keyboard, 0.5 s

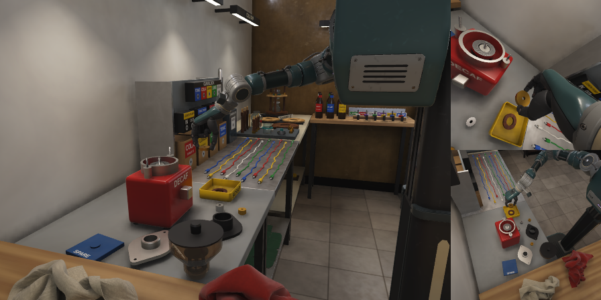R -73 250 1051, -4 100 1, -95 -4 32, 22, tips 15 20 124, 15 71 125, 6 44 69, -10 41 61, -22 40 55. Base. Camera 1167, 0 25 97, 100 1 0

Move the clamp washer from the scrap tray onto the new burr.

> a76 r51 s73 x15
